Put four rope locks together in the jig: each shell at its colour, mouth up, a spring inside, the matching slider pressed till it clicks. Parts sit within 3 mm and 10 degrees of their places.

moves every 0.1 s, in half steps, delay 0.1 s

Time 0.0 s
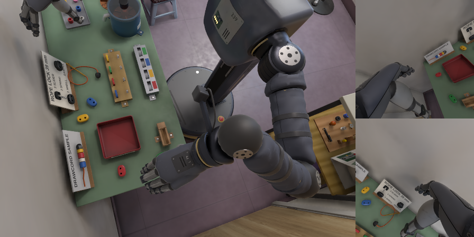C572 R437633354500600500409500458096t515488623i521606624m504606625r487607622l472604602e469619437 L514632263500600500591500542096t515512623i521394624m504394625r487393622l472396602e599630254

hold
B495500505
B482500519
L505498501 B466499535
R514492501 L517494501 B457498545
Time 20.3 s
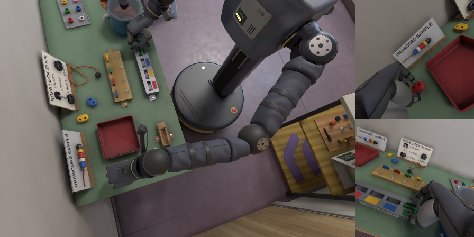C572 R490690381506593464403496474019t515522624i515569625m506543573r490540566l479539559e497655485 L481692261497600497597503524010t515471625i515436626m507456569r490460561l479461555e582655284

R500466493499500494500t500503500 L521434546486498515500m500500497r500499498l500499498
R496454481499498482500t501503500 L528444558484498516500
R494452466498494473500 L532456569486500515500
R493460450497492467500 L534466575486500515500m500499499r500499499l500499499
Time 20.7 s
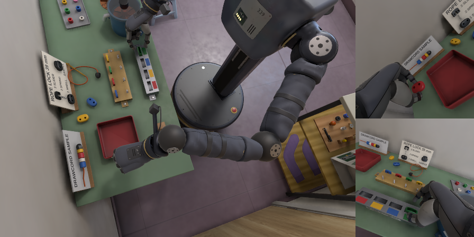C572 R490682378514592464404504473017t514524625i515569625m506543574r490540566l479539560e495653482 L486678272486598485596518524010t515471625i515436626m507456565r490459559l478460553e592655279

R493468441494492464500 L536474579485498514500
R493472439493494462500 L536478579485498514500
R495474438494494464500 L535478582486500515500
R495478438496492463500 L535480582486500515500e508512502
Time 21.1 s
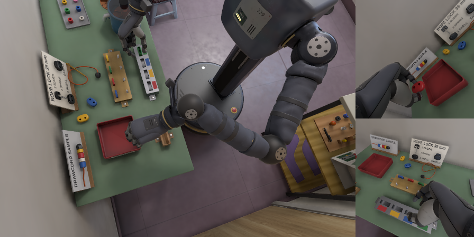C572 R489675365541583462410530467016t515525625i515569625m506543574r490540566l479539560e489653471 L493672289474593474592531522011t515471625i515436626m507455565r490459558l478459552e599659278

R494480436496492463500 L536480579485500514500
R492480437494494464500 L536480579485500514500
R495480438494494464500 L535478582485498514500
R495480438494494464500 L533480583485498514500
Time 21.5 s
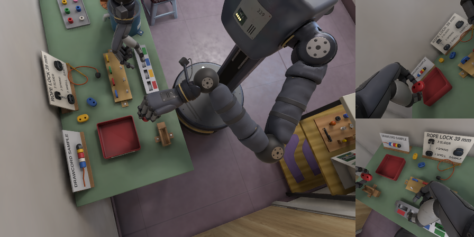C572 R489670351565566462424552461016t515525625i515569625m506543574r490540566l479539560e486655456 L501667306464586464588545518011t515471625i515436626m507455565r490459558l478459552e600662279

R497482437494494464500 L529486579485498514500
R499484436494494464500 L523492573487500513500e463514524
R503486442496494470500 L512500556490500511500e468510521
R509494457498496478500 L498508532
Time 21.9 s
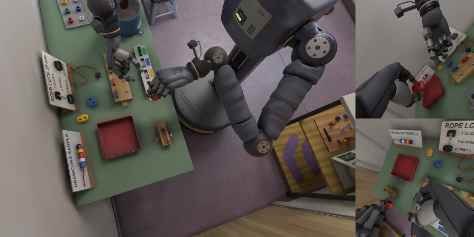C572 R489665337583544464444569455016t515525625i515569625m506543574r490540566l479539560e485656440 L506664322455577455582556513011t515471625i515436626m507455565r490459558l478459552e593667284

R510498473498498485500 L492512514498500501500
hold
hold
R501500502 L500500500
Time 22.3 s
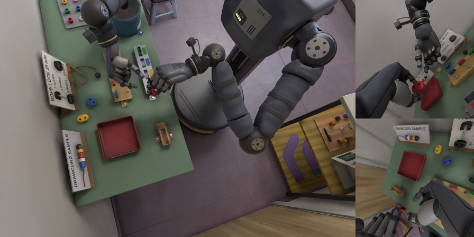C572 R491664332587536466451574453016t515525625i515569625m506543574r490540566l479539560e486657433 L505666325454576453581557513011t515471625i515436626m507455565r490459558l478459552e590668286

hold
hold
hold
L501500497
hold
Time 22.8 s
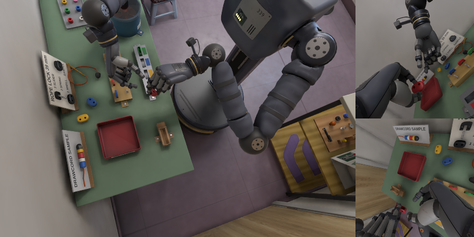C572 R491664332587536465451574453016t515525625i515569625m506543574r490540566l479539560e486657433 L505666325454576453581557513011t515471625i515436626m507455565r490459558l478459552e590668286

hold
hold
R511502491t500503499i500498500 L500500500
R522504482t501508498i501494499m500500499r500500498l500501498
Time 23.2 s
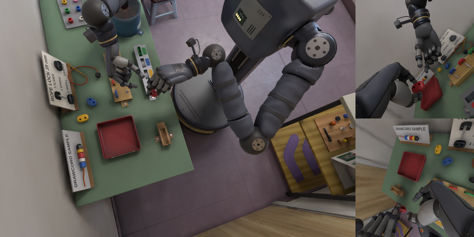C572 R491664332587536465451574454016t515525625i515569625m506543574r490540566l479539560e486657433 L505666325454576453581557513011t515471625i515436626m507455565r490459558l478459552e590668286

R534506475500498500500t500502500i500499500m500500501r500499500l500501500 L502500499
R537508473t500505499i500496499m500500499r500500499l500500499
R536510478t500499500i499500500m500501501r500500501l500500501
R528508485t500498500i499501500
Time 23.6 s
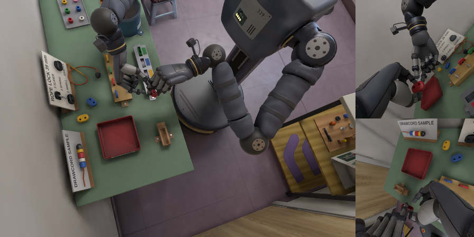C572 R498666327587536466451574453008t515530624i515565625m506543573r490540565l478539559e487658429 L506666325454576453581557513011t515471625i515436626m507455565r490459558l478459552e590668286

R515504493499500498500t500497501
Rt500498501
hold
hold
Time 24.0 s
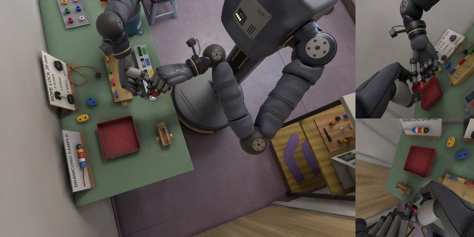C572 R501666326587535466452574453012t515528624i515566625m507544574r490540566l478539559e488659428 L506666325454576453581557513011t515471625i515436626m507455565r490459558l478459552e590668286

R500500500500498500500t500504500i500497500
Rt500505500
Rt500505500i500496500
Rt501505500i501496500
Rt501505500
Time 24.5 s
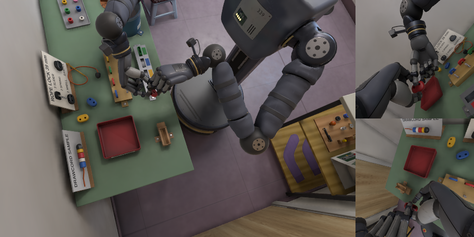C572 R501666326587535467452574452007t514531625i515564625m507544574r490540566l478539559e488659428 L506666325454576453581557513011t515471625i515436626m507455565r490459558l478459552e590668286

Rt501505500i501496501
Rt501501500
Ri500495500
Rt501506498i500496498
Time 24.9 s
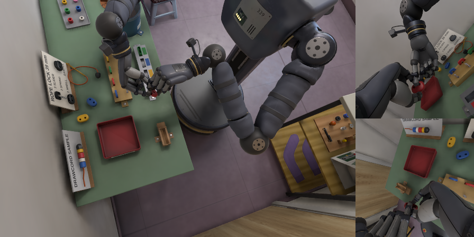C572 R501666326587535467452574452003t514534625i516560626m507544574r490540566l478539559e488659428 L506666325454576453581557513011t515471625i515436626m507455565r490459558l478459552e590668286

Rt502512497i501493497m500500498r500500498l501500498
Rt502515495i502490496m500500497r500500497
Rm500500497r500500497l501500497
Rt502513496m500500497r500500497
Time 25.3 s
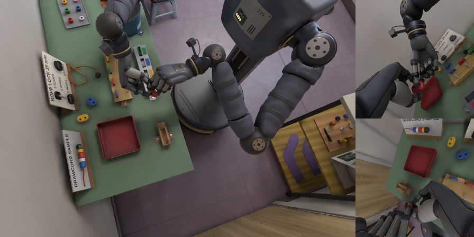C572 R501666326587535467452574452001t514535625i516559625m507544572r490540564l479539558e488659428 L506666325454576453581557513011t515471625i515436626m507455565r490459558l478459552e590668286

Ri501489496m500500497r500500497l501500498
Rm500500497r500500497l500500498
hold
Rm500500497r500500497l500500498
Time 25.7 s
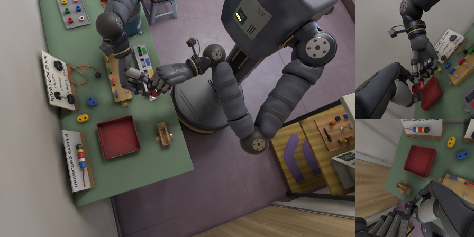C572 R501666326587535467452574452001t514535624i516559625m507544569r490540561l479540555e488659428 L506666325454576453581557513011t515471625i515436626m507455565r490459558l478459552e590668286

Lt501494498i501506498r500499499
Rm500500497r500501498l500501498 Lt500498500i500502500r500499500
Lt500501500i500499500r500501500
R498502501m500500497r500501499l500501499 Lt500502500i500498500r500501500
L502498496t500503500i500497500
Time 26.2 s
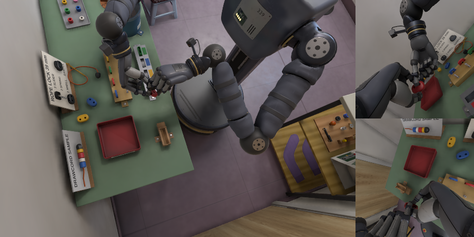C572 R501666326587535467452574452001t514535624i516559625m507544565r490541558l479540552e488659428 L506666325454576453581557513013t515472625i515435626m507455565r490458558l478459552e590668286

R498502504m500501498r499501499l500501499 L510488489t500504500i500496500
R498504508499500503500 L518476487t500507500i500492500m500500502r500500503l500501503
R495508515501502509500 L522470487502502499500t500505500m500501507r500501504
R495512522500504516500r500502499 L520470490504506500500i500497500m499501508
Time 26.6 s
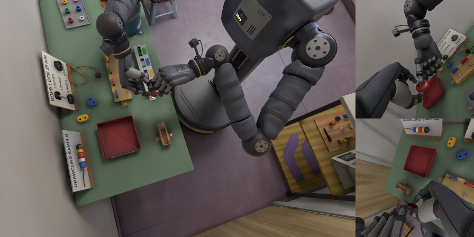C572 R501667326587536467452573452001t514536624i516559625m507545563r490541557l478541551e488659429 L508663323454576454581557513020t515477625i515429626m507455565r490459558l478459553e592667284

R497512525499506522500 L515476493510518501500r500500502l501502503
R501512525499508529500 L511484496516528504500m500500503r500500502l501502503
R506514522500508531500 L510486494519532505500r500500502
R507516519500508531500 L508486493519532505500r500500502l500500502e571478471
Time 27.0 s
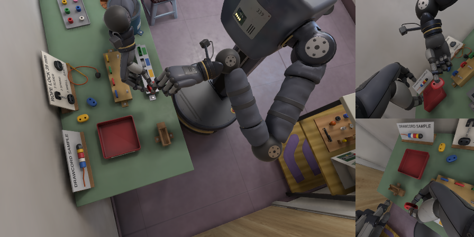C572 R500670331578549463438564454001t514536624i516559625m507545562r490543556l478542551e487659436 L511658322448578466582557507024t515480625i515426626m506456573r490460562l479462557e601664279

R503516521500508531500 L499488498519532505500r500500502e564476475
R503516524500508531500 L492490502521532504500r500500502
R503516524500508531500 L490494503520534502500r500500502l500499501
R504516523501508532500 L489498502519534505500
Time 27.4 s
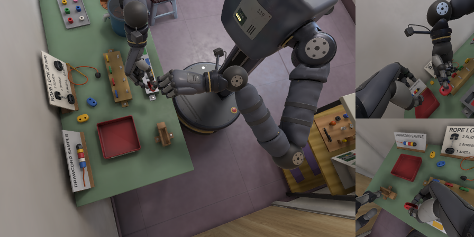C572 R501674335562566458422547458001t514536624i516559625m507545562r490543556l478542551e486658442 L511655322441580491580559495024t515480625i515426626m507456574r490460565l478462559e615660274

R506516522501508532500 L488500503519532505500
R505516520500508531500 L488500503521532504500
R505520520500508531500 L486500504521534504500
R504520519500508531500 L486502504519532505500
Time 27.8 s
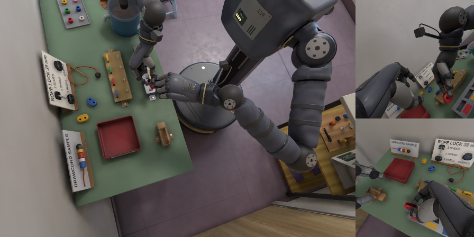C572 R501679341539580454410524465001t514536624i516559625m507545562r490543556l478542551e486658447 L508655324440577522576563483024t515480625i515426626m507456574r490460566l478461559e622654271

R505518516498508527500 L487502501518528503500e497480495
R505518513498506524500 L488502500515526502500e489512504
R505520509501504521500 L489504504515526502500e481550516
R502524503500504516500 L490506503515526502500e473566525
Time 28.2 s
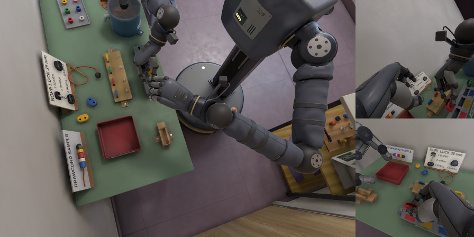C572 R501682344521585452405506469001t514536624i516559625m507545562r490543556l478542551e487660448 L505655325444572541570567477024t515480625i515426626m507456574r490460566l478461559e621653271

R501520502501504509500 L492506502512522504500e478552522
Le488526512
hold
L502500503500500500500
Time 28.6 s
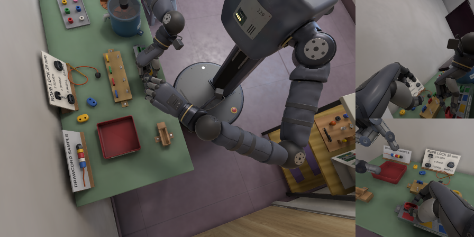C572 R501686344513587452404499471001t514536624i516559625m507545562r490543556l478542551e488662448 L504656326450567555565571473024t515480625i515426626m507456574r490460566l478461559e617663275

R500500500t501512496
R500502500498502501500
R502506499498504501500
R503508501499506503500
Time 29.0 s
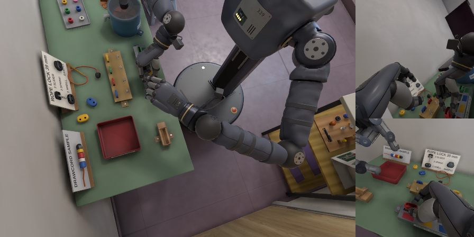C572 R501686344513587452404499472001t514536624i516559625m507545562r490543556l478542551e488662448 L504656326450567555565571473024t515480625i515426626m507456574r490460566l478461559e617663275

R501510502499504503500
R500514500
R500516500
R500514500
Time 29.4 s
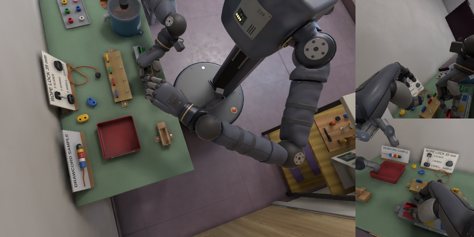C572 R501689344511586451403497474001t514536624i516559625m507545562r490543556l478542551e489664447 L504656326450567555565571473024t515480625i515426626m507456574r490460566l478461559e617663275

hold
hold
Rt501509497i502491497 L499500505t500496500i500505500
Rt500504499i500496499 L497500514t500496499i500506499
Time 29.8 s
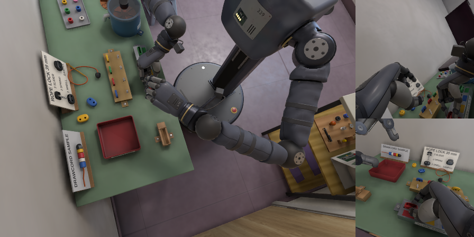C572 R501691344511586451403497474001t514536624i516559625m507545562r490543556l478542551e489665448 L504656326450567554565571473024t515480625i515426626m507456574r490460566l478461559e617663275

Rt500499500i500501500 L494500517t500492499i501510498m500500498r500500497l501500498
R500498500t500498500i500502500 L497502514t500499500i500503499m500500501r499500500l501500500
R500490500t500497500i500503500 L508504498t500496499i500505499m500500499r500500499l500500499
R499478498t500496500i499504500 L517506482t499501501i499497501m499500502r500500501l500500501
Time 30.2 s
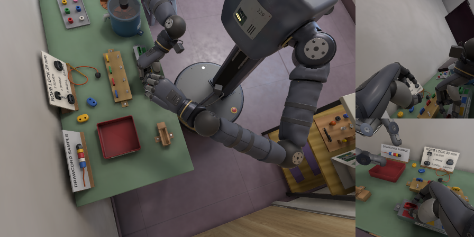C572 R501690344511586451403497474004t514534624i516561626m507545562r490543556l478542551e489665448 L503656329450567554565571473013t515474624i516435625m507456573r490460565l479461558e616663275

R491464493503500501500t500489500i499510500m500500502r500500503l500500502 L520504479r500500501
R476458484508498502500t501482500i500517500m500497505r500499504l500499503 L516504484m500500501
R447468466515496505500i500514500m500498508r500496505l501497504 L508502490i500499500
R423486453517496506500m499500506r500498505l501498505
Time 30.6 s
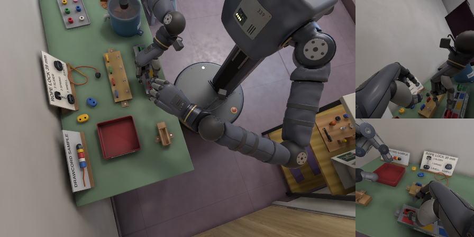C572 R497683342510589455404497473024t515520625i515575626m507544566r490542559l478541554e486658442 L507658325450567554565571473016t515475625i515432626m506456574r490460566l479461559e620664275

R413496445519494505500m499501506r500500504l500500503
R413502445520494507500r500501503l500500503
R414504447520494507500t500499500m500500503r500500502 L501500502t500500499
R414506447520496507500r500500502
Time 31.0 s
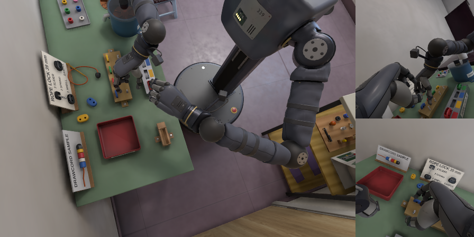C572 R481682332508594467405498469032t515514624i515580626m506544573r490541564l478540558e485653434 L507658325450567554565571473016t515475625i515432625m506456574r490460566l479461559e620664275

R413508445520496507500r500499501l501500501
R415508444521494508500r500499501
R413508445521494508500e526478415
R416510446519496508500
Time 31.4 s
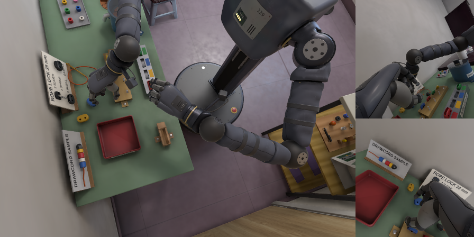C572 R462684320505598483406499465033t515514624i515580626m506544574r490540566l479539559e487646418 L507658325450567554565571473016t515475624i515432625m506456574r490460566l479461559e620664275

R431514455516496507500
R445518463513496506500
R453520472510498505500
R472526484508500505500
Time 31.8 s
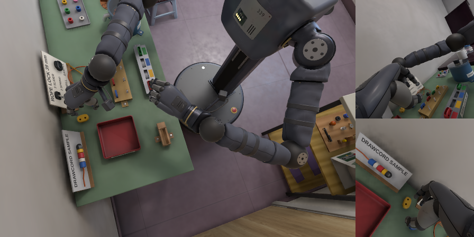C572 R446687311502600496408501462033t515514624i515580626m506544574r490540566l479539559e495641398 L507658325450567554565571473016t515475624i515432625m506456574r490460566l479461559e620664275

R489528493
R496520498e507498491
Re500496500
hold
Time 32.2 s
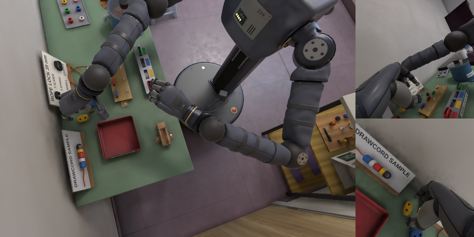C572 R442692308501600500408501461033t515514624i515580626m506544574r490540566l479539559e501640390 L507658325450567554565571473016t515475624i515432625m506456574r490460566l479461559e620664275

hold
R501514502
R501528502
R501530502
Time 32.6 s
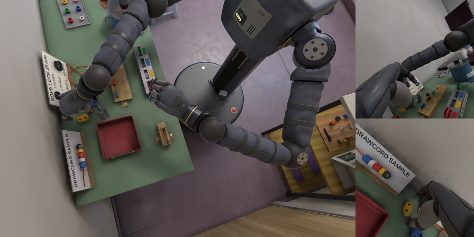C572 R442693309500600500408500462033t515514624i515580626m506544574r490540566l479539559e501640391 L507658325450567555565571473016t515475624i515432625m506456574r490460566l479461559e620664275

R500526500
R500516500
R502506499
hold
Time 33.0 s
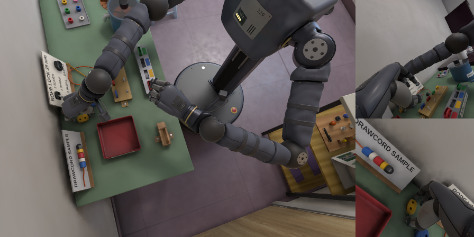C572 R442698309500600500408500462033t515514624i515580625m506544574r490540566l479539559e502643390 L507658325450567555565571473016t515475624i515432625m506456574r490460566l479461559e620664275

hold
R500504500t500504500i500496500
Rt500505500i500495500
hold
